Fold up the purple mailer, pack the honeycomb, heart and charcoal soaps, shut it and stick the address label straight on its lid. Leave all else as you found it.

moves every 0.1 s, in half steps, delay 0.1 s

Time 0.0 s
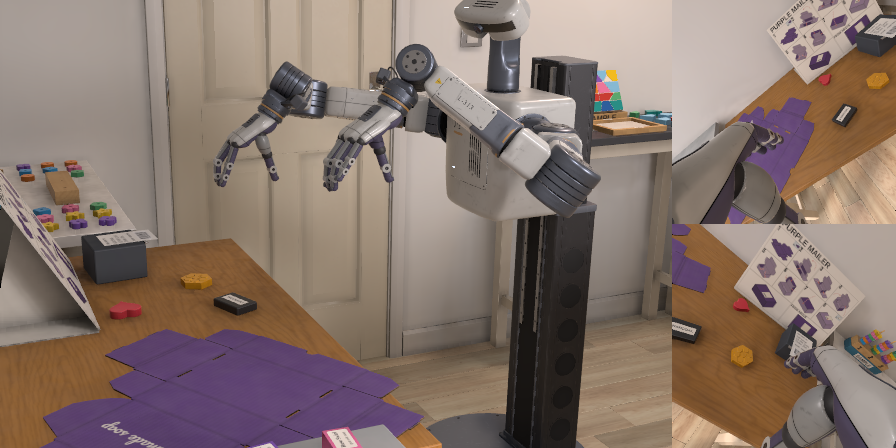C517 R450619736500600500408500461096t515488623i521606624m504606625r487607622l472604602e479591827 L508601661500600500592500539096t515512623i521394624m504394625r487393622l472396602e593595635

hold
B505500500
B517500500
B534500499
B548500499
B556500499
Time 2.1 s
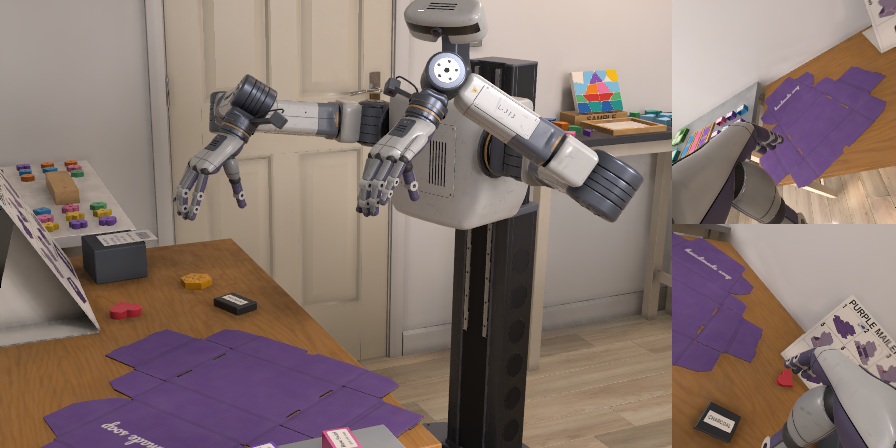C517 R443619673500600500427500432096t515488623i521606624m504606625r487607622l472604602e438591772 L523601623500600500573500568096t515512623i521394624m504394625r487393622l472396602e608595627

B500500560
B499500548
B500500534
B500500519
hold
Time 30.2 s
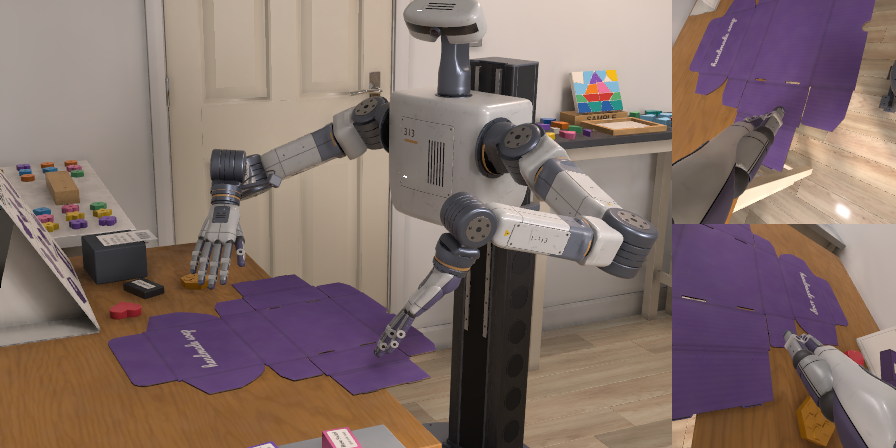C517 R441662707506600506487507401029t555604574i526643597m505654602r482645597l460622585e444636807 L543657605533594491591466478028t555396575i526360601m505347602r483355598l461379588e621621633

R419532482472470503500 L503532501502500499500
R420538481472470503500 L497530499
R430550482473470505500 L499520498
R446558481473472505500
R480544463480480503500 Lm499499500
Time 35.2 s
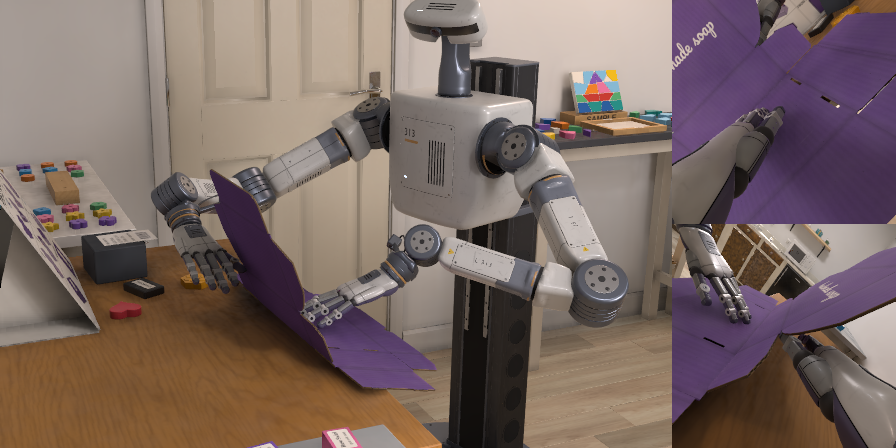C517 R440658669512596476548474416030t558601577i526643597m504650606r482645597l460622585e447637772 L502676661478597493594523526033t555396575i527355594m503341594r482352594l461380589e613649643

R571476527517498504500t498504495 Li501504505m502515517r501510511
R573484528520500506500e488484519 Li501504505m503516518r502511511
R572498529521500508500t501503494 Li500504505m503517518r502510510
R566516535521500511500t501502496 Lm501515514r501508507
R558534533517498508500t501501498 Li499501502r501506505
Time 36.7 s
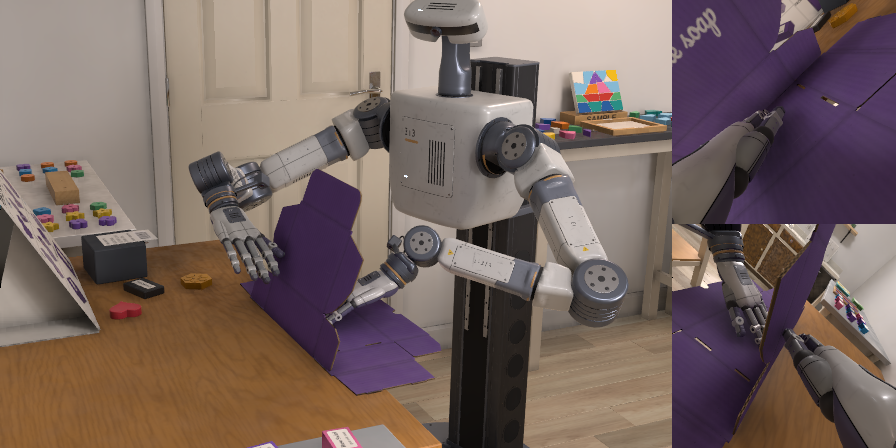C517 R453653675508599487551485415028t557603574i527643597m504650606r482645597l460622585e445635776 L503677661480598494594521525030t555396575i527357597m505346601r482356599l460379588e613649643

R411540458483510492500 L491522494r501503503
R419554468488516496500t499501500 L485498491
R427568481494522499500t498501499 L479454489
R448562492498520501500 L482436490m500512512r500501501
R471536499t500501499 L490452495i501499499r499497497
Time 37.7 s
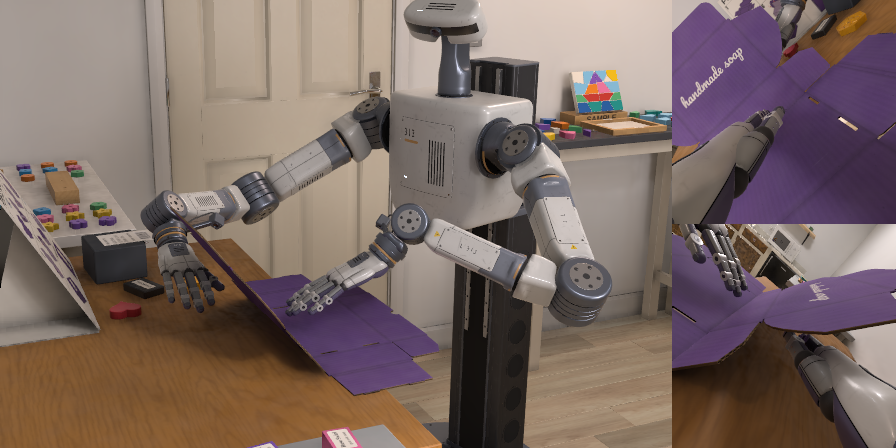C517 R430667666511596473537471412028t555604575i527643597m504650606r482645597l460622585e449639770 L499668659486599496596514526028t555396575i527356596m504350606r482355597l460379588e604647640

hold
Re498492501
R500502500
Re502486499 Le507486503
R500504500e505484497 L500504500e508482505
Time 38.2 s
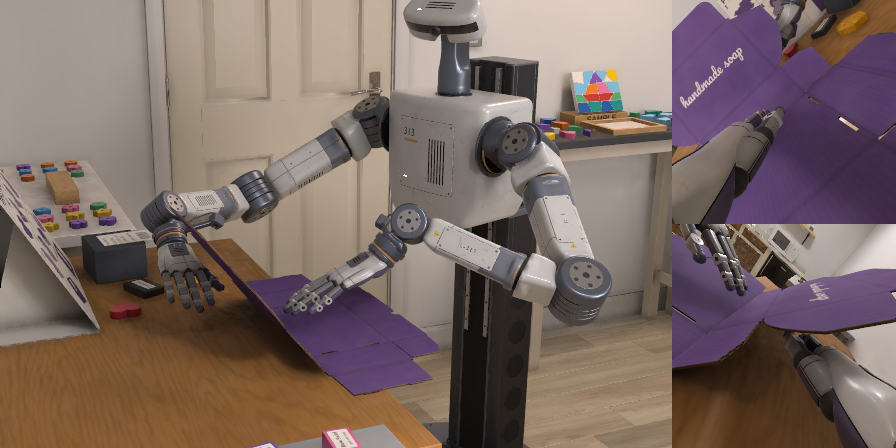C517 R430667666511596473537471412028t555604575i527643597m504650606r482645597l460622585e449638771 L499668659487599496596514526030t555396575i527356596m504346602r482355597l460379588e604646640

Re508478498 Le509476506
Re508480498 Le510478508
Re510478496 Le511476510
Re511474495 Le509472511
Re510470494 Le510468513
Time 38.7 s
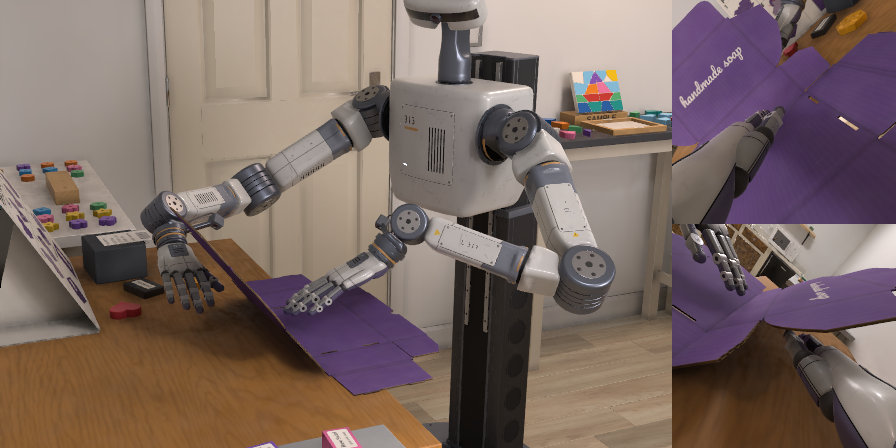C517 R430668666511596473537471412028t555604575i527643597m504650606r482645597l460622585e451634770 L499668659487599496596514526030t555396575i527356596m504346602r482355597l460379588e606641642

Re512468493 Le510468513
Re512468493 Le510468513
Re511468491 Le508468514
Re513466490 Le508468514
Re513464487 Le507468515
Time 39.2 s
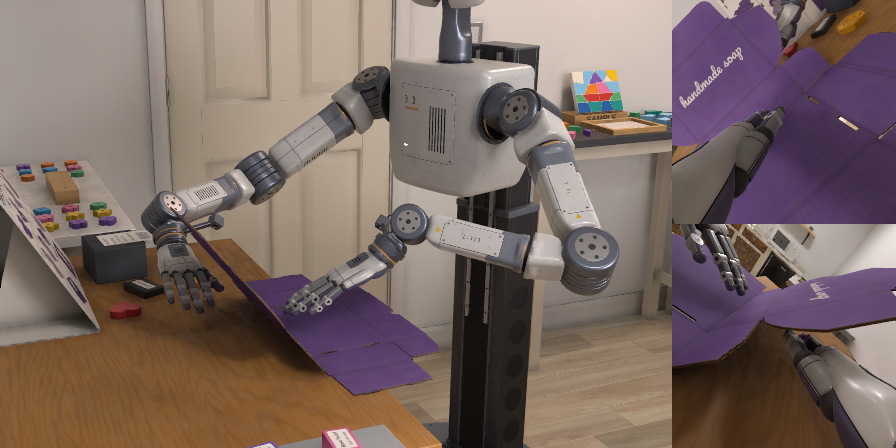C517 R430668666511596473537471412028t555604575i527643597m504650606r482645597l460622585e453626769 L499668659487599496596514526030t555396575i527356596m504346602r482355597l460379588e609633645

Re513462487 Le506466513
Re512462485 L500500500e506466513
Re512464485 Le505470511
Re510468487 L500500500e503474512
Re510472487 Le502476511
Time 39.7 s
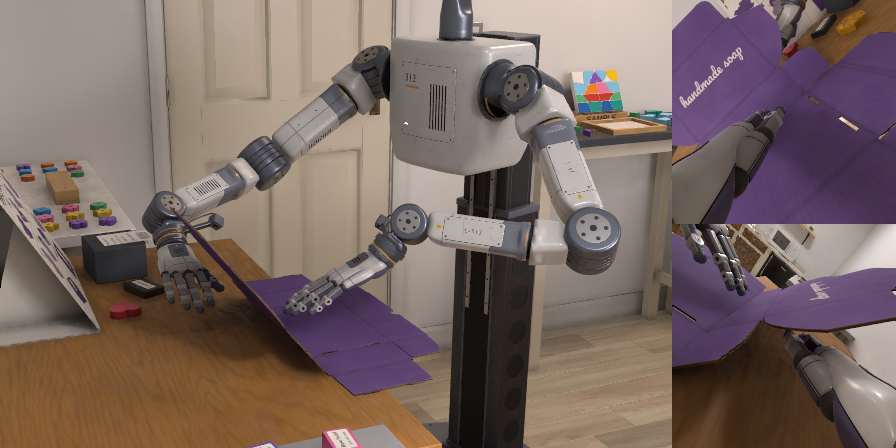C517 R430668666511596473537471412028t555604575i527643597m504650606r482645597l460622585e457617766 L499668659487599496596514526030t555396575i527356596m504346602r482355597l460379588e610625648

R500498500e509474488 Le502480508
Re507478489 Le501484506
L500498500
Re503488493 Le499492503
hold
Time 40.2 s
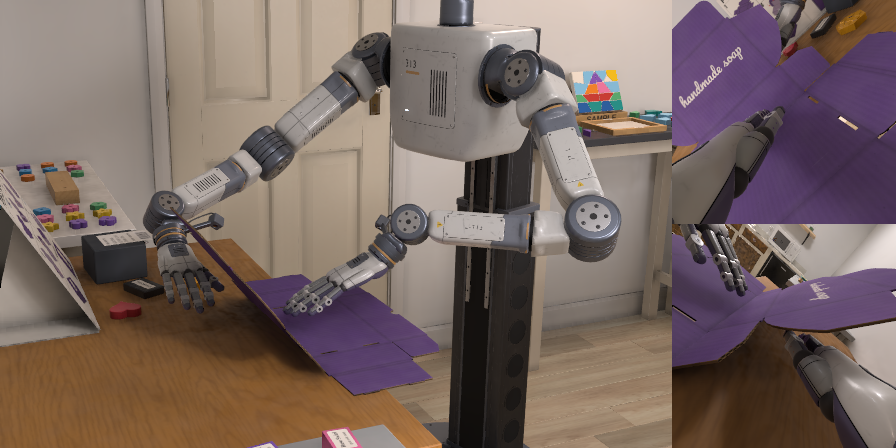C517 R430668666511596473537471412028t555604575i527643597m504650606r482645597l460622585e459611763 L499668659487599496596514526030t555396575i527356596m504346602r482355597l460379588e610620650

hold
hold
hold
R495500515503502501500 L510488496506496487500
R493502530506502501500 L519478493514492473500
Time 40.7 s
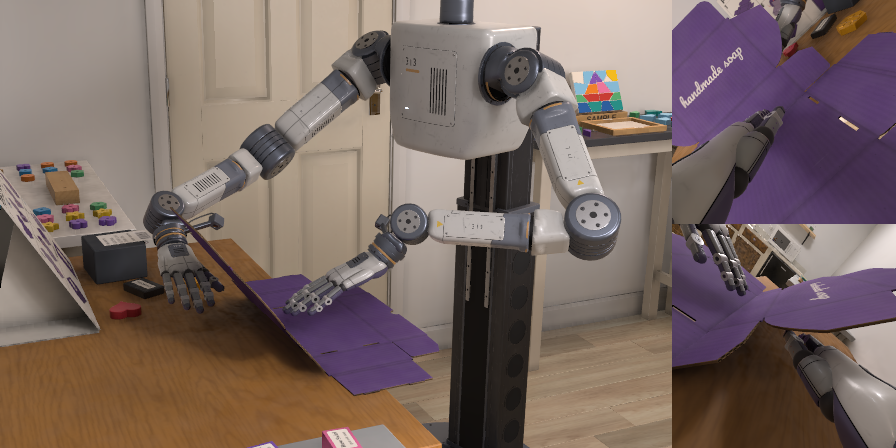C517 R430668666511596473537471412028t555604575i527643597m504650606r482645597l460622585e459610763 L499668659487599496596513526030t555396575i527356596m504346602r482355597l460379588e610620650

R491506543508502502500 L523468491517490466500
R493510546508502502500 L521470492519492465500
R494512555509502504500 L520468490519492465500
R495512564512504504500 L518470487519492465500
R494506570515504505500 L515470486519492465500
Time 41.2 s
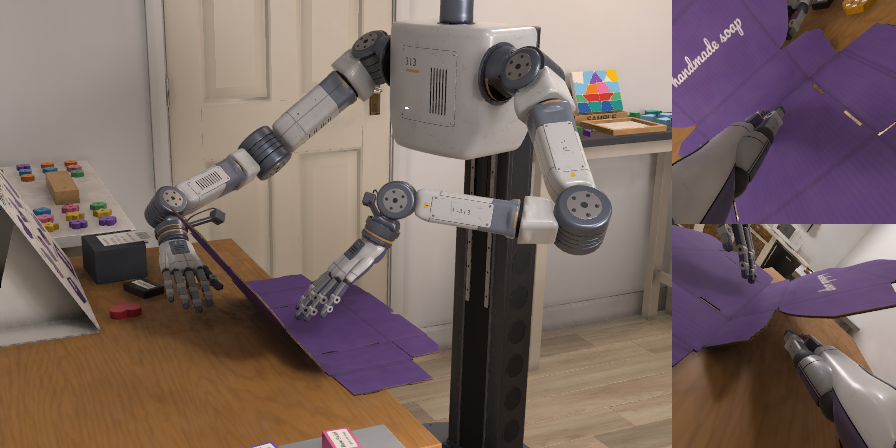C517 R428670677508598480536478409028t555604575i527643597m504650606r482645597l460622585e456613773 L506661657515598511593482533030t555396575i527356596m504346602r482355598l460379588e604615644

R496504570515504505500 L512472485519492465500
R504504563515504505500 L509472485517492466500
R510504555514504503500 L508472483516490465500
R519504542514504503500 L507474481516492465500
R525506534512504504500 L506478482517492466500
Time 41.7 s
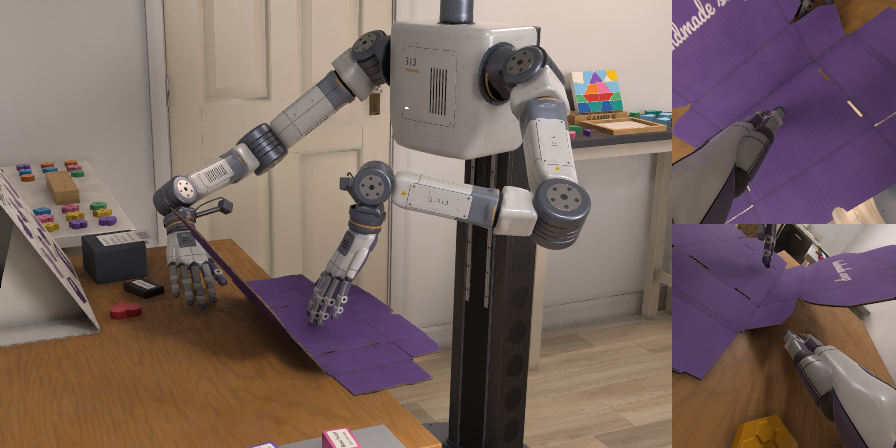C517 R428671693503600491533491406028t555604575i527643597m504650606r482645597l460622585e454615789 L510653654541587527581452535030t555396575i527356596m504346602r482355598l460379588e593611641

R535504523512504504500 L504498488512494478500
R539502514512504504500e495494522 L501516494
R528498507m500503496 L504528500
R513500502 L507528503
Rm502502496 L509528504
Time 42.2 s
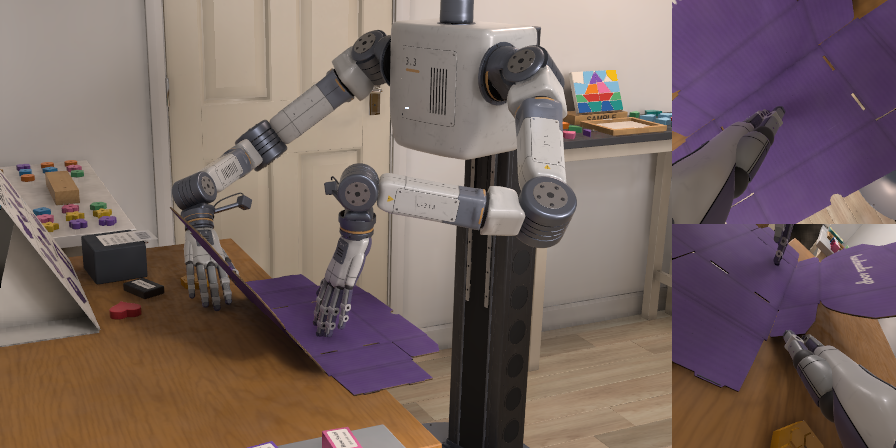C517 R435671698500600499530499405029t555604575i527643597m503652605r482645597l460622585e453614796 L511654653550580534573440533030t555396575i527356596m505346602r482355598l460379588e586610640

R503502501502500499500m502503496 L509534504
R513490510502502499500m502503495 L506532501m500501501
R530476522502504499500m501503495
R540468527500506500500m500500499 Lm500502502
R548468525502508499500m499500500 Lm500503503
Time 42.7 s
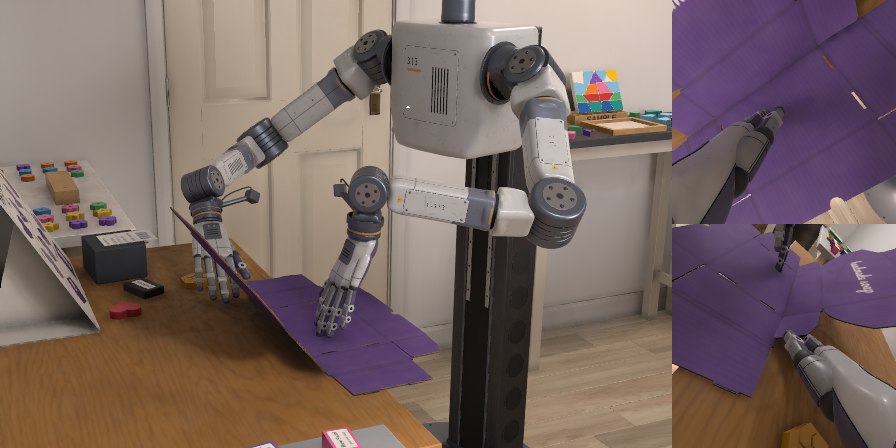C517 R440668702500600500528500404029t555604575i527643597m505652604r482645597l460622585e453614800 L512656654545584531576446536031t555396575i527356596m504345600r482355598l460379588e590611641

R552472515502510499500m499500500
R557474505502512499500m499500499 L503524498509502485500m500503503
R562480495500512500500i500501499
R563484487500514500500 Lm501503504
R565490479499514498500m500504495
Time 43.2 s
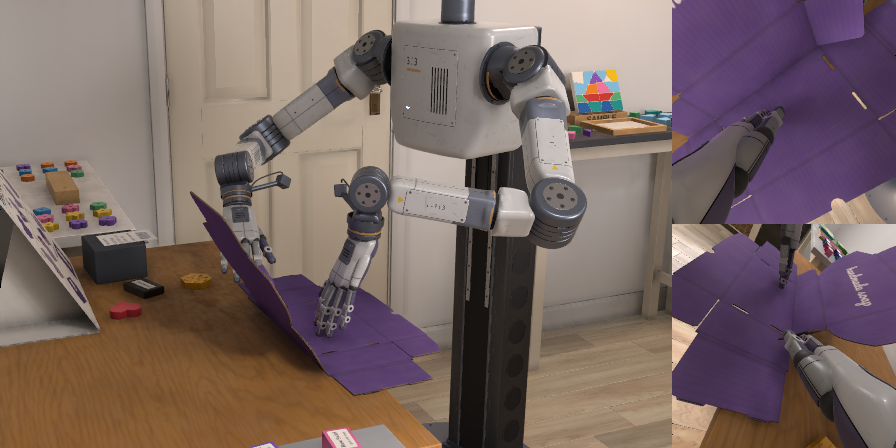C517 R454661705499600500519500402026t555604575i525643597m504647609r482645597l460622585e453613809 L512656654545584531577446536030t555396575i527356596m504346600r482355598l460379588e591612641

R560492472501514497500i502501499m500506493
R557498463501514497500m500506493
R548502459502514499500i502501499 Lm501504505
R530502468m500504495
Rm501504494
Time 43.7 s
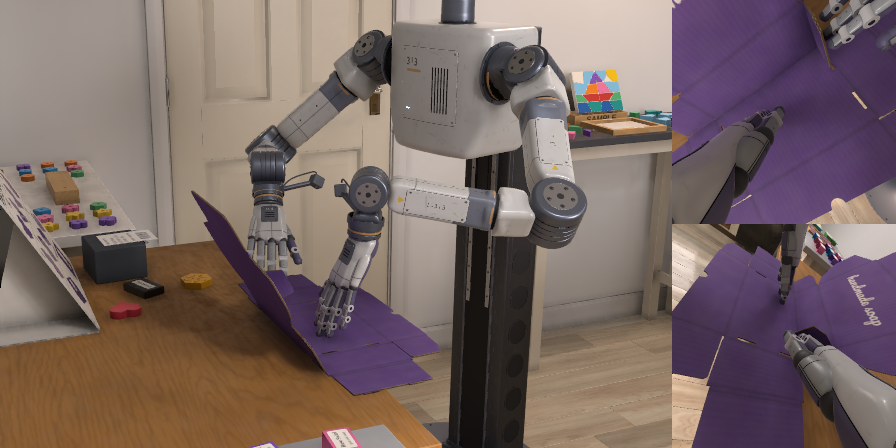C517 R469659698500600500506500400028t555604575i527644596m503649607r482645597l460622585e457619804 L512656653545584531576446536031t555396575i527356596m504345601r482355598l460379588e591611641

R497502495500500500500i499499501m501505494
R495504496m501505493
Rm501504493 Lm500505505
Rm501504493
Rm501504493
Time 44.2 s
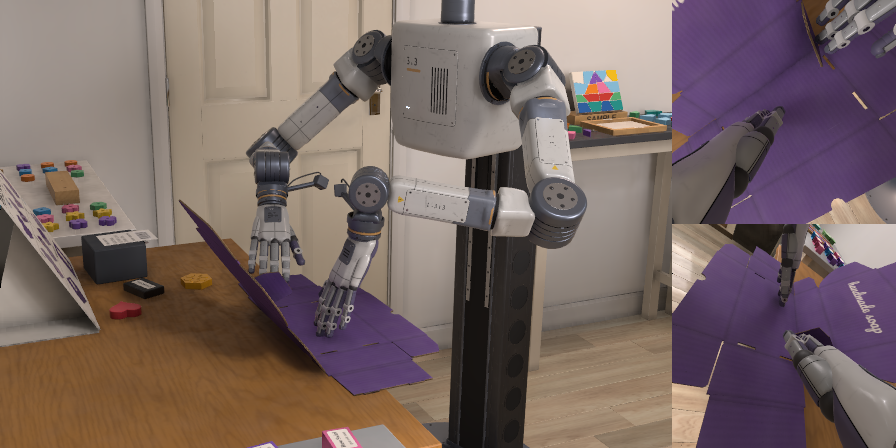C517 R469659697500600500506500400028t555604575i527643597m504651605r482645597l460622585e458620802 L512656653544584531577447536030t555396575i527356596m504346601r482355598l460379588e591611641

R505506481500502500500m501504493 Lm500505506
R515512460500508500500m501503493
R519522444502512499500m501503493 Ll500501500
R512532436502512499500 Lm501506506
R504528449m501502495
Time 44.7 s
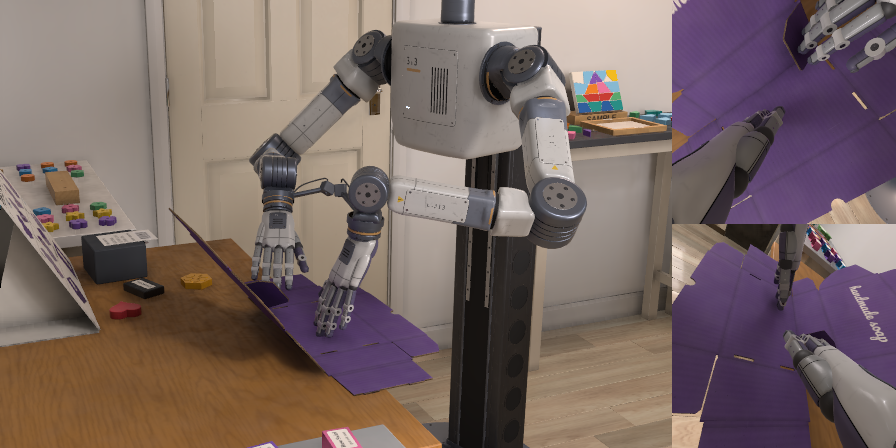C517 R472662690500600500500500400030t555604575i526643597m505654599r482645597l460622585e460623797 L512656653544584531577447536030t555396575i527356596m504346601r482355598l461380589e591611641

Rm500500499 Ll499496495
R501484497m499499503 Lm500506507
R511450514m499498505
R519422523m499498505
R523412526
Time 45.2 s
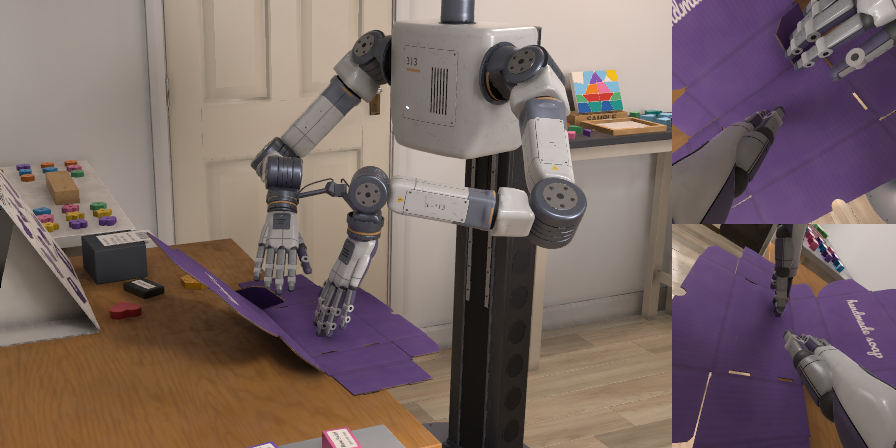C517 R475658688500600500498500400030t555604575i526643597m505654600r482645597l460622585e462624792 L511656653544584531577447536030t555396575i527356596m504346602r482355598l460380588e591611641

R535442523498504501500
R555488520494510501500
R575530519491514501500 Lm500507507
R589546518489516502500
R595550517488518503500
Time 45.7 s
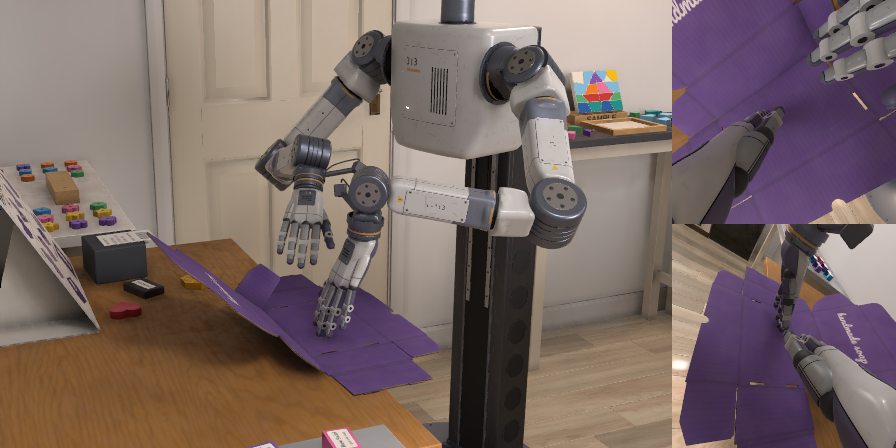C517 R488651694498600495492494401029t555604575i526643597m504653602r482645597l460622585e464626795 L511656653544584531577447536030t555396575i527356596m504346602r482355598l460379588e591611641

R600552518488518503500
R599554519488518503500e586552529
R599554519488518503500e591546533
R597552520488516503500e594540534
R594548520488516503500e595534536
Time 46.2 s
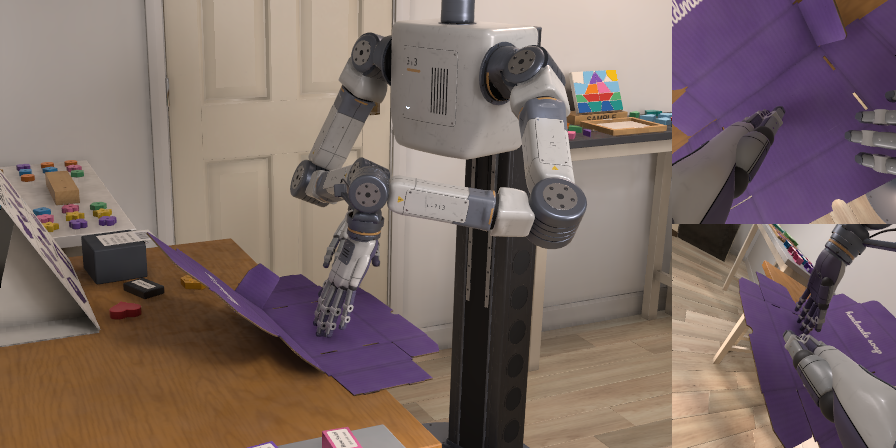C517 R512663699494599484476483404029t555604575i526643597m504653602r482645597l460622585e483639803 L511656653544584531577447536030t555396575i527356596m504347602r482355598l460379588e591612641

R585542520489514502500
R577536518492512502500
R562530513494510501500
R554530511494508501500 Lm500507508
R542530507496506500500
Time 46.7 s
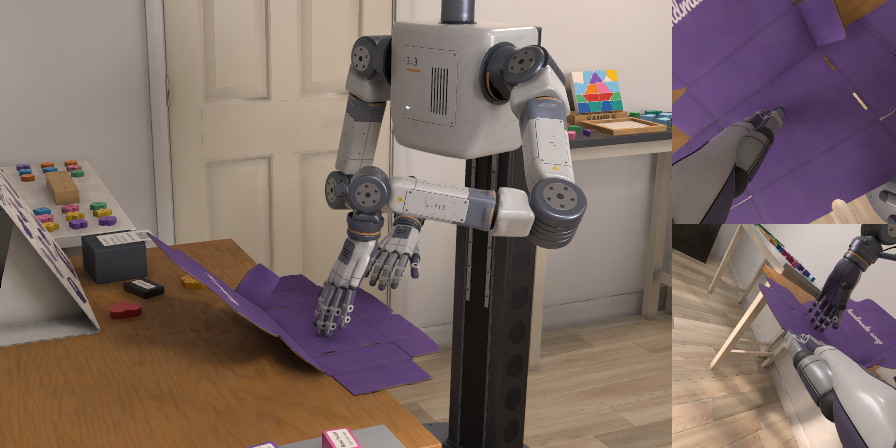C517 R532672704491597477467475409029t555604575i526643597m504653602r482645597l460622585e504645810 L511656653544584531577447536030t555396575i527356596m504346601r482355598l460379588e591611641

R534534505497506502500
R525538499497506502500e521502504
R517544494496504500500 Lm500507507
R505552490497504499500
R496562486496506500500
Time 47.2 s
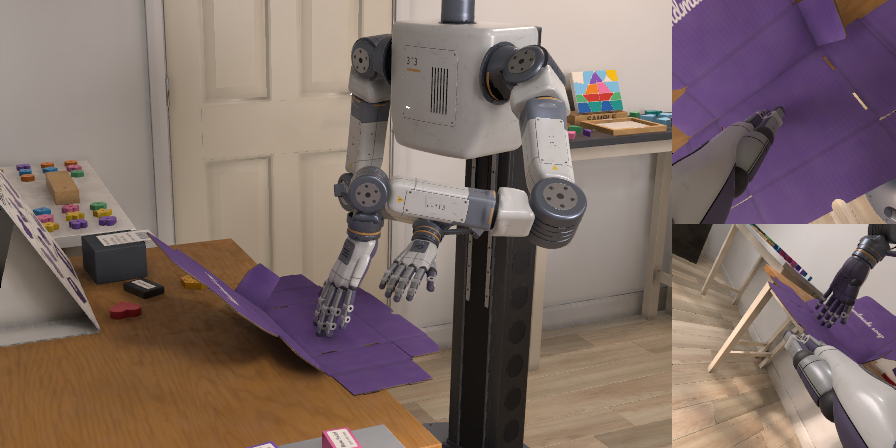C517 R539680705488596473463471412029t555604575i526643597m504653602r482645597l460622585e512645812 L511656653544584531577447536030t555396575i527356596m504346602r482355598l460379588e591611641

R492550486
R494528490
hold
R497502495500502500500
hold
